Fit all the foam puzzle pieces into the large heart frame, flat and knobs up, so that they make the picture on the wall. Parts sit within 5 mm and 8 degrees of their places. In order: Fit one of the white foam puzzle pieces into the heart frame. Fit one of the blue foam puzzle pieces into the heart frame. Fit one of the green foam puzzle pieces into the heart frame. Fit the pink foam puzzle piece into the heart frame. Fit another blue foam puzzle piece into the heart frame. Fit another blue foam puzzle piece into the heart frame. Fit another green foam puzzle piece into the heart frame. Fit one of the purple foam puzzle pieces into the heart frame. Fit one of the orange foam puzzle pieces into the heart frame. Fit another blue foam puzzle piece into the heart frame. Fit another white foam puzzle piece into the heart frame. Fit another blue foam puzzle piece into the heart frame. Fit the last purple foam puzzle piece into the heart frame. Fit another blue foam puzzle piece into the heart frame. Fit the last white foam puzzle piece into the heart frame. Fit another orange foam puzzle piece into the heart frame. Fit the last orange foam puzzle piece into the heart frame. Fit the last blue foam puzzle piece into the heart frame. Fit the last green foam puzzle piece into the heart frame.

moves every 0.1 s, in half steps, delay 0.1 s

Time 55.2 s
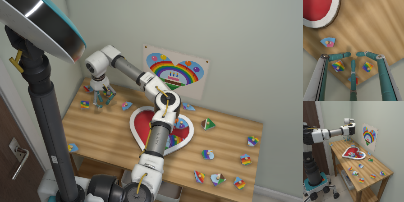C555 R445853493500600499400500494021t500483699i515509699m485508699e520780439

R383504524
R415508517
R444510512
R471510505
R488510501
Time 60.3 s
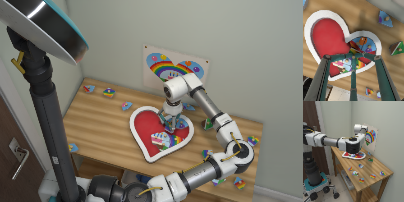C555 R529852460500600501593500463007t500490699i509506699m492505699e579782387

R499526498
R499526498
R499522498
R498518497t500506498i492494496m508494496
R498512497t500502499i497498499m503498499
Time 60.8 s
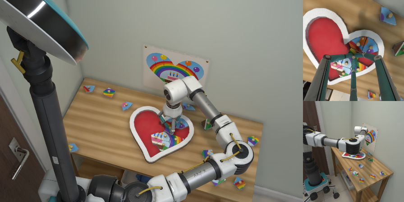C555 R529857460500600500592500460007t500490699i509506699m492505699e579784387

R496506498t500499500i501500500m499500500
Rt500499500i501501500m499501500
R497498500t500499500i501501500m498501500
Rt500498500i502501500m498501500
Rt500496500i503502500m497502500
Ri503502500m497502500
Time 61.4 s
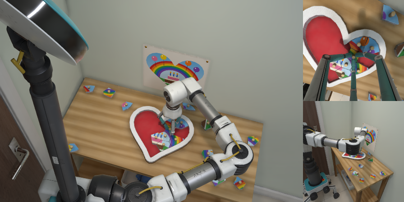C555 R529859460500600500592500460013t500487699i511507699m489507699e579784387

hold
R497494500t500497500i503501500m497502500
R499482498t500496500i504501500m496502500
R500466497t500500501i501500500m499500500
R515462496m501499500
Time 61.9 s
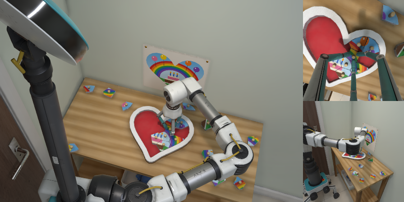C555 R529859460500600501592500460024t500482699i516509699m484510699e579784387

R535468493t500501500
R568480491500502500500
R598486486
R625490483500502500500e527494429
R642494482
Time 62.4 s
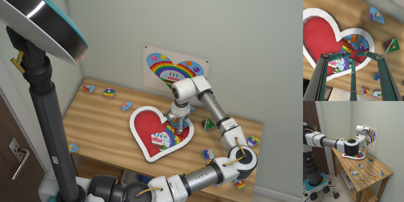C555 R539853459500600501592500460022t500482699i516509699m485509699e582783380

R649496482500502500500
R653498479
R653498479499502498500
R654498481500502497500
R654496481500502497500
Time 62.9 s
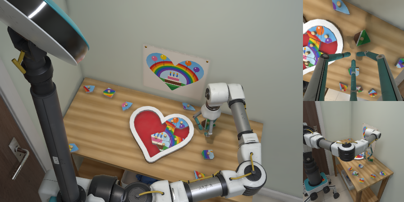C555 R572853455499600500591501459022t500482699i515509699m485509699e586782366

R654496481
R653496479500502497500e501496494
R649498482e498494511
R638498483500502497500
R618502483
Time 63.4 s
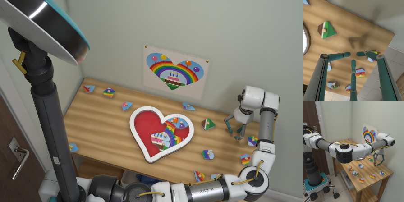C555 R607853451499600500590501457022t500482699i515509699m485509699e587782363

R586504487500502497500
R557508492
R528508497
R509510498
hold
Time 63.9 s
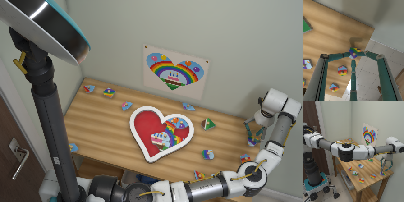C555 R626855448500600500590500456022t500482699i515509699m485509699e586782367

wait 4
R496496498
hold
hold
R495510496t500502500i498499500m502499500
R495524494t500506499i493496498m507496498
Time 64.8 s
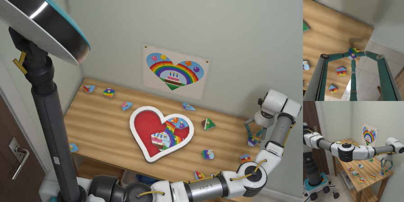C555 R626856448500600500590500456022t500482699i515509699m485509699e586782366

R495532494t500504500i497498500m503498500
R496526495t500502499i497498499m503498499
R496516498t500505498i493496498m507496498
Rt500503501i498499501m502499501
Rt500497501i502501501m498501501
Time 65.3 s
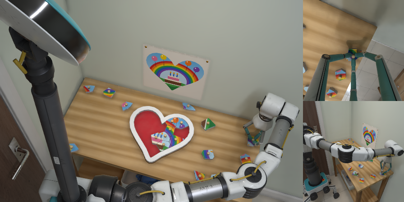C555 R626861448501600500590500456009t500488698i510506698m491505698e586784366

Rt500501500i497498499m503498499
Rt500506497i491495496m509495496
R496492498t500509497i488493496m512493496
R496474498
R494454499
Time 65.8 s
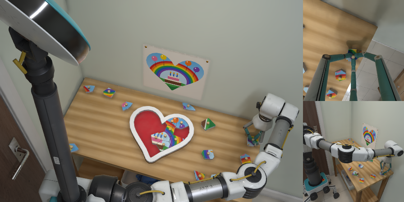C555 R626862448500600500590500456008t500489698i509505698m492505698e586784366

R482440499500498500500
R461440502500496500500
R429452506500492500500
R401464512500490500500
R375480517500486500500
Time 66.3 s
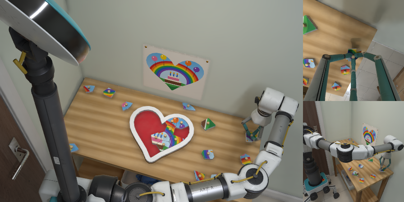C555 R620851448501600500591500458007t500489698i509505699m492504699e587782364

R359488519498484501500
R349496519498482501500e498498511
R346496519500482503500e497496512
R346498519501482502500
R346496519500482503500
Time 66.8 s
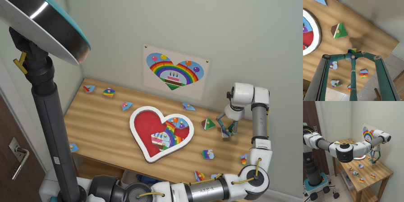C555 R591849453501600500595499470007t500489698i509505699m492504699e587781363

R347498521498482501500
R347498521498482501500
R347498521500482500500
R348498518501484502500e478498567
R347498521500484503500e475496572
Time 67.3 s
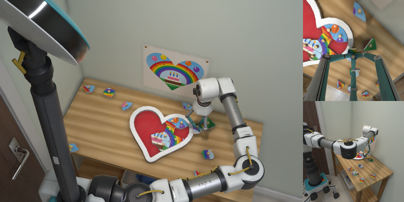C555 R557849458501600500599499483007t500489698i509505699m492504699e584781374

R351498518500484503500e468496577
R362498517498484501500
R382502514500486500500
R412506509500490500500
R440508508501494502500
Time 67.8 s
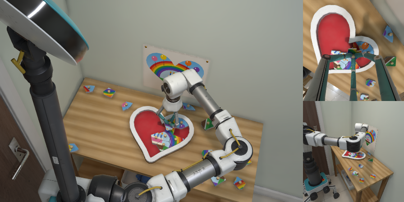C555 R526850463501600500600499495007t500489698i509505699m492504699e577780391

R470508503501496502500
R487508500
R496506498
hold
hold
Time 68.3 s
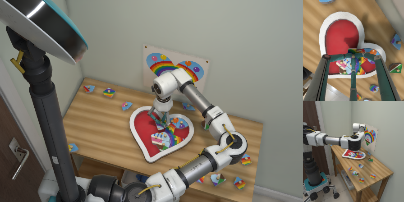C555 R519852464500600500600500498007t500489698i509505699m492504699e575782395

hold
Rt500507498i490493495
hold
hold
R499498498
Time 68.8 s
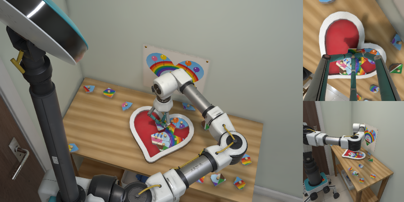C555 R519852464500600500600500498007t500488699i509505698m492504699e575782395

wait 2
R502508496500504500500
R504518495500508500500
R504526495
R500526497
R497522500
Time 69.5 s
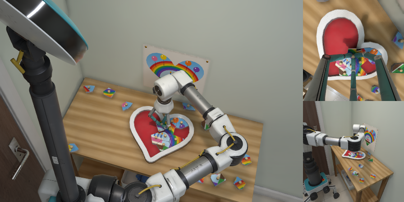C555 R519855464500600500600500495007t500488699i509505698m492504699e575783395

R497518500t500506499i492495497m507496497
R497512500t500502499i497498499m502499499
R498508497t500499500i501500500m499500500
Ri501501500m499501500
Rt500498500i502501500m499501500
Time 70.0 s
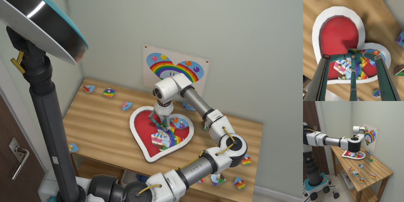C555 R519859464500600500600500495009t500487699i510505699m491504699e575785395

Rt500498500i502501500m498501500
Rt500498500m498501500
Ri502501500m496502500
R497494500t500498500i503502500m496503500
R497480500t500496500i505503500m494504500
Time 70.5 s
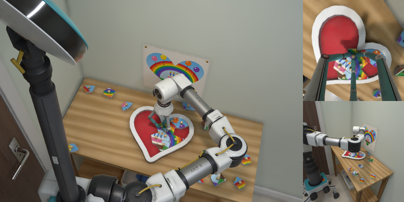C555 R519860464500600500600500495017t500484699i513507699m488507699e575785394

R499466498t500499501i501501501m498501501
R506462485
R515468471
R533478447
R548484428498498501500
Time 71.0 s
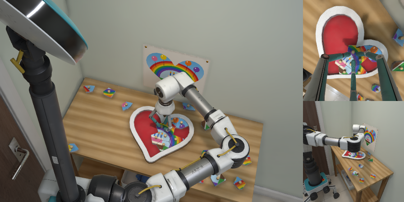C555 R521854461500600500600500495021t500483700i515508700m485509700e577783392

R561492408
R570496397497498502500
R574498389
R575498387496498501500
R574498389496498501500
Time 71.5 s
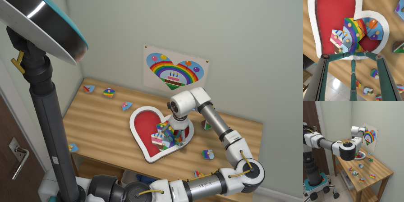C555 R536853440499600500600501496021t500483700i515508700m485508700e586783370

R574498389496498501500
R574496389496498501500
R574498389
R567500399496498501500
R557504414e485502388
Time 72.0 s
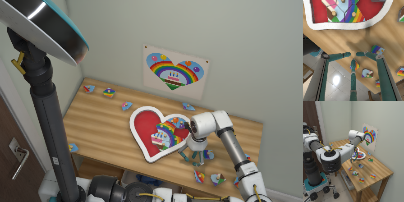C555 R552853415498600498600502497021t500483700i515508700m485508700e588782338

R540506437
R526510458
R513510478
R504510489
hold
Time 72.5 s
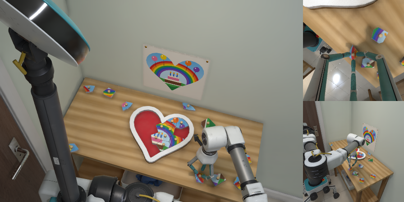C555 R560855404498600496600502498021t500483700i515508700m485508700e585782321

hold
hold
hold
R496514498t500501500m501500500
R496526495t500504500i497499500m503499500
R496532495t500504499i496498499m504498499
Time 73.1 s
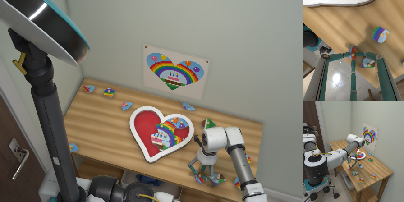C555 R560857403498600496600502498020t500484700i515508700m485508700e585782320

R498526497t500508498i490494497m509494497
R496516498t500505500i497498500m503498500
Rt500499501i502501501m498501501
Rt500501499i497498499m504498499
Rt500506497i490495496m510494496
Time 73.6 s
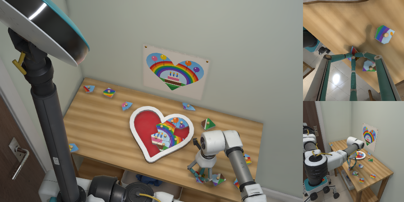C555 R560862403498600496600502498011t500489700i510506699m489506699e585782320

Rt500508497i489494496m511494496
R499494498
R499476498
R497456500
R494442505500510500500
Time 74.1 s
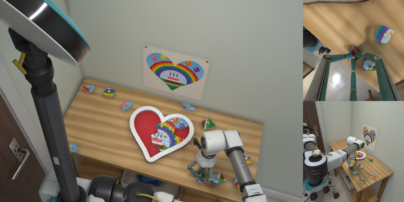C555 R560860403498600496600502498008t500490698i509505699m490505699e585782320

R492442513500524500500
R488452527500546500500
R483466538500564500500
R478480547500582500500
R476490554500594500500
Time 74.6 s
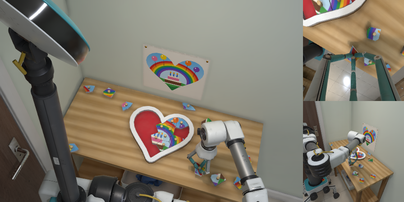C555 R558850408496600497595502469008t500490698i509505699m490505699e586782324

R475494557500600500500
R474498558502602499500
R474498558502604499500
R474498558502604499500e506498554
R472496559503604500500e504494555
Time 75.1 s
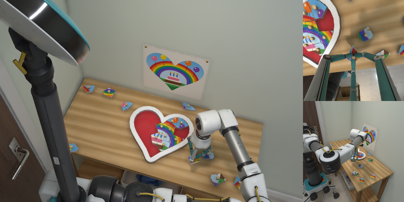C555 R553850421496600500547502412008t500490698i509505699m490505699e588783337

R472496559503602500500e501492554
R472498556502602499500
R474498558500602500500
R474496558500604500500
R472496559501604502500
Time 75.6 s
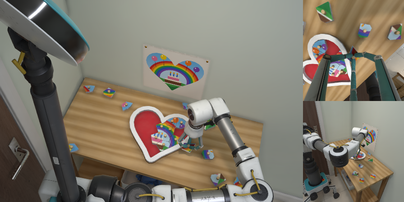C555 R548850435497600504471503404008t500490698i509505699m490505699e588782351

R472496559500604500500
R472498559500602500500
R472498559500602500500e485494569
R472498556500602500500
R474498552502594499500
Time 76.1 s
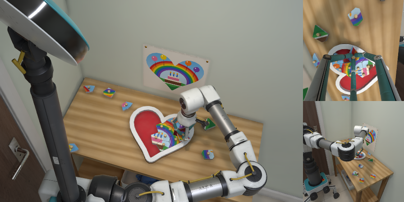C555 R542850448500600504412502453008t500490698i509505699m490505699e586782367

R478502544502580499500
R483504533503558500500
R489506521501540502500
R493508510501522502500
R497510502
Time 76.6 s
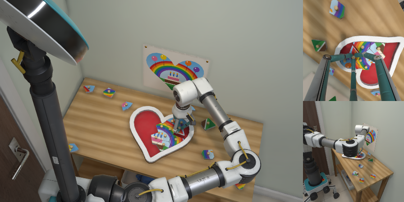C555 R539851457502600504400502501008t500490698i509505699m490505699e583781377

hold
hold
Rt500506498i490495496m511494496
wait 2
R496508498
R496518498
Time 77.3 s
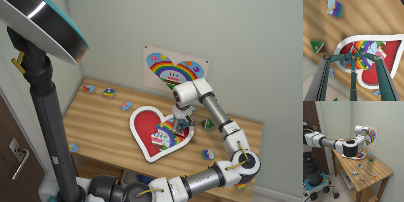C555 R539852457502600504400502504008t500490698i509505698m490505699e583782378

R496526498
R498524497
R498522497
R499518498499502498500t500505499i492496497m508496497
R497512500t500502499i497499499m503499499
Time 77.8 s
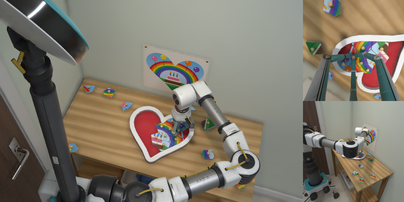C555 R539857457502600504400502504008t500490698i509505698m490505699e583784378

R497506500t500499500i501500500m499500500
Rt500499500i501501500m499501500
Rt500498500i502501500m499501500
Rt500498500i502501500m498501500
Rt500497500i502501500m498501500
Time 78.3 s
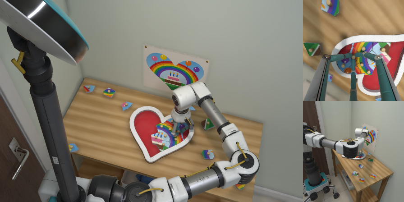C555 R539859457502600503400502504012t500488699i511506699m489506699e583784378

Rt500497500i503502500m498501500
R499494498t500496500i503502500m497502500
R498482497t500495501i505503501m496503501
R494466499t500499501i501501501m499501501
R484462505
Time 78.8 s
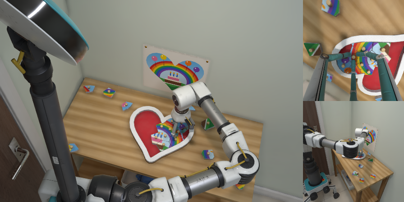C555 R539859457502600503400502504023t500482699i515509699m485509699e583784378

R469468516501500502500m501499500e491486524
R446480531
R425486547500502503500
R402490559500502503500
R390494566500504503500
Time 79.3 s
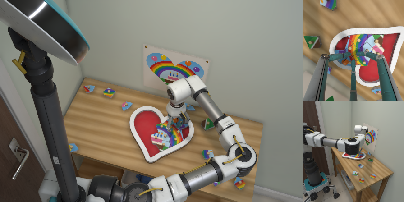C555 R531853462501600503400501505022t500483700i515509700m485509700e580782386

R382496570
R380498571501504504500
R382498572
R382498572501504504500e418500590
R382496572
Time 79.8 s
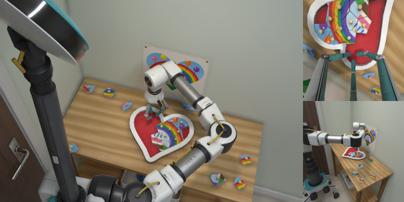C555 R506853478499600503400499507022t500483700i515509700m485509700e565782409

R383496571502504503500
R393500561
R409504552502502503500
R433508538502502503500
R455508527
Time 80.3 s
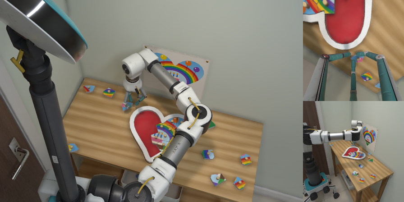C555 R482853493497600503400497509022t500483700i515509700m485509700e546782426

R475510514
R489510506501500502500
hold
R499502498
hold
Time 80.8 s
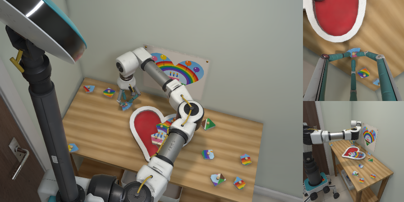C555 R476855497496600503401495510022t500483700i515509700m485509700e541784430

hold
R498512497t500501500i499499500m501499500
R496528495t500503500i497498500m503498500
R496534495t500504499i495497498m505497498
R496528498t500508497i490494496m510494496
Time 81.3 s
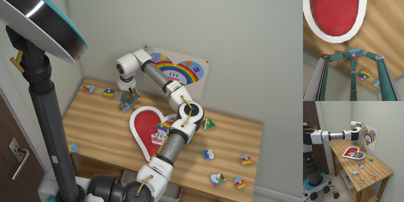C555 R476859497496600503401495510017t500485700i513507700m487507700e541785430

R497516500t500504500i497498500m504498500
Rt500497501i503502501m497502501
Rt500501500i498499500m502499500
Rt500506497i492495496m508495496
Rt500510497i488493496m512493496
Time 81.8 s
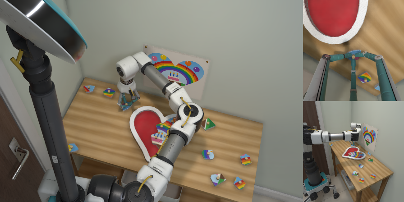C555 R476862497496600503401495510010t500488699i510506698m490505699e541787429

R498492497
R498476497t500508498
R498456497500498500500
R500442497500490500500
R504440495500476500500
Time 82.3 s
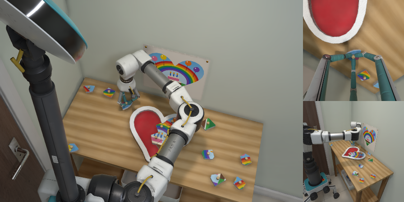C555 R476857496495600503401495509008t500489699i509505698m491505699e541786429

R508452491499456498500
R512464489499436498500
R515480486499418498500
R518490484500406500500
R519496483502400499500
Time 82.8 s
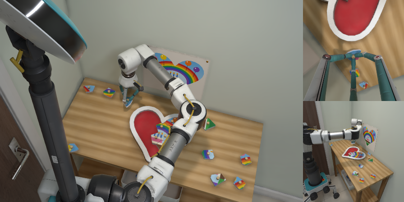C555 R479849494495600501406496467008t500489699i509505698m491505699e542781429

R519498483502398499500
R519498483500398497500
R517500482499398498500
R517498482499398498500
R518498481499398498500e513496490
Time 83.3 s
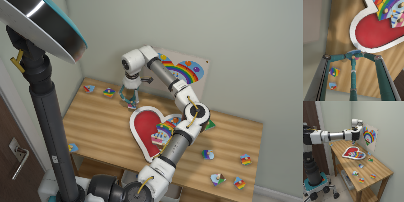C555 R483849491496600498456496410008t500489699i509505698m491505699e546782427

R519498483500398500500e514494489
R519498483500398500500
R517498482500398500500
R517496482502398499500
R518496481502398499500
